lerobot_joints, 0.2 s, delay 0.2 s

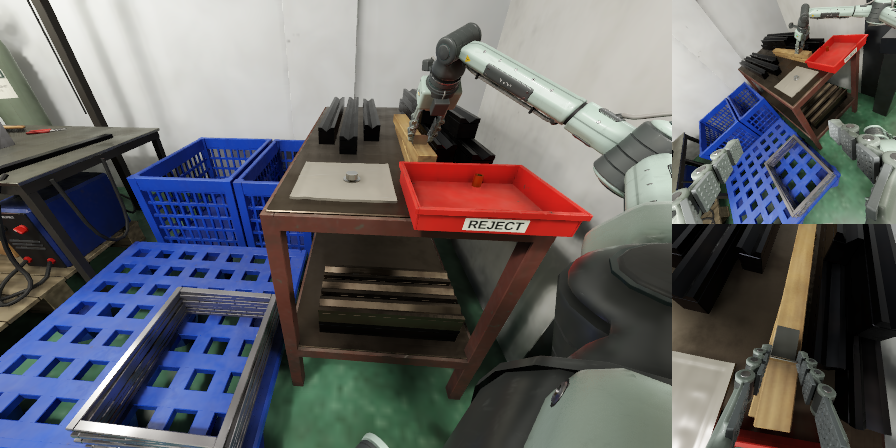R joints 71 87 -49 85 -116 84 37, 531 -702 90, 42 -41 -81, -70 -72 0, 38. L joints 92 52 -31 114 -67 85 -8, 435 96 331, 36 -77 -52, -93 -25 -27, 116. Torso joints 151. Camera 135 -58 280, 63 -54 -56, -65 -76 0
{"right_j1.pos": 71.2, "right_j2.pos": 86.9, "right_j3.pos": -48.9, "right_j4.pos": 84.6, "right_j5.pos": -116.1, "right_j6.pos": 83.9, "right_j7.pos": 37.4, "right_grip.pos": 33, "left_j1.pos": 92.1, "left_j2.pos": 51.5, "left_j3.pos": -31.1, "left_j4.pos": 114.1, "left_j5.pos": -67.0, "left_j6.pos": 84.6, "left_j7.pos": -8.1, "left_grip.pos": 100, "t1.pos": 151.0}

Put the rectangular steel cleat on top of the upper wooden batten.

{"right_j1.pos": 71.0, "right_j2.pos": 87.1, "right_j3.pos": -49.0, "right_j4.pos": 84.8, "right_j5.pos": -116.0, "right_j6.pos": 83.6, "right_j7.pos": 37.6, "right_grip.pos": 46, "left_j1.pos": 92.1, "left_j2.pos": 51.5, "left_j3.pos": -31.1, "left_j4.pos": 114.1, "left_j5.pos": -67.0, "left_j6.pos": 84.6, "left_j7.pos": -8.1, "left_grip.pos": 100, "t1.pos": 151.0}
